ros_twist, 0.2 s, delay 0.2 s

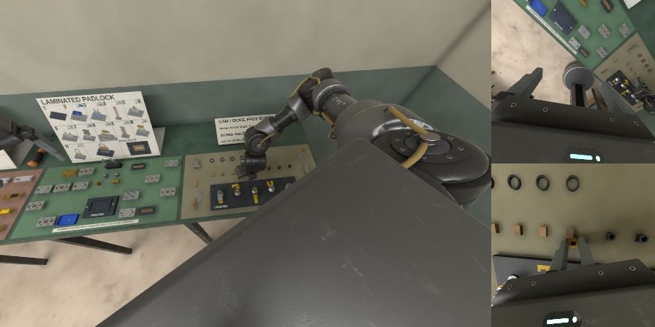R 433 -279 16, 30 -5 -95, -23 -97 -2, 21. L 549 228 406, 0 0 -100, 0 -100 0, 110. Head -36 58. Camera 106 -41 745, 43 -31 -85, -58 -81 0

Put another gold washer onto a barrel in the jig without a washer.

right_twist: {linear: {x: 0.001, y: 0.000, z: 0.034}, angular: {x: 0.00, y: 0.00, z: 0.00}}
right_gripper: {position: 0.012}
left_twist: {linear: {x: 0.000, y: 0.000, z: 0.000}, angular: {x: 0.00, y: 0.00, z: 0.00}}
left_gripper: {position: 0.110}
head: {pan: 0.00, tilt: 0.00}
